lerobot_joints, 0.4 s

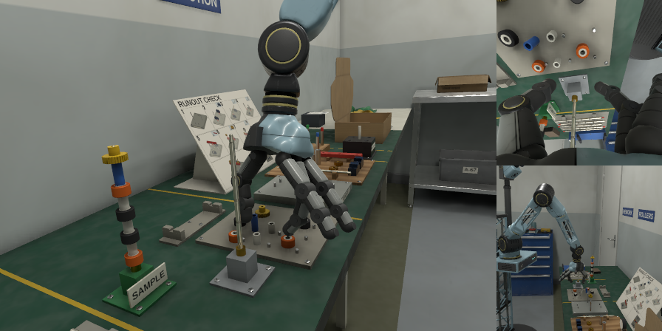R joints 30 42 44 128 -34 24 -149, 541 131 841, -4 25 -97, -99 -11 2, 71, tips 0 -55 176, 30 125 157, 0 39 178, -30 124 157. Torso joints 492. Camera 184 495 1079, 72 -64 -27, -68 -73 -7
{"j1.pos": 29.6, "j2.pos": 41.7, "j3.pos": 43.7, "j4.pos": 128.2, "j5.pos": -33.8, "j6.pos": 23.7, "j7.pos": -148.7, "grip.pos": 47, "thumb_x.pos": 0.0, "thumb_y.pos": -55.2, "thumb_z.pos": 176.1, "index_x.pos": 30.3, "index_y.pos": 124.6, "index_z.pos": 156.8, "middle_x.pos": 0.0, "middle_y.pos": 39.1, "middle_z.pos": 178.1, "ring_x.pos": -30.3, "ring_y.pos": 124.3, "ring_z.pos": 157.0, "t1.pos": 491.7}

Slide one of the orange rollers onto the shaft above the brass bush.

{"j1.pos": 23.3, "j2.pos": 39.0, "j3.pos": 38.3, "j4.pos": 127.5, "j5.pos": -39.1, "j6.pos": 28.0, "j7.pos": -147.1, "grip.pos": 37, "thumb_x.pos": 0.0, "thumb_y.pos": -43.5, "thumb_z.pos": 176.1, "index_x.pos": 30.3, "index_y.pos": 124.2, "index_z.pos": 157.2, "middle_x.pos": 0.0, "middle_y.pos": 37.0, "middle_z.pos": 178.1, "ring_x.pos": -30.3, "ring_y.pos": 124.2, "ring_z.pos": 157.2, "t1.pos": 491.6}
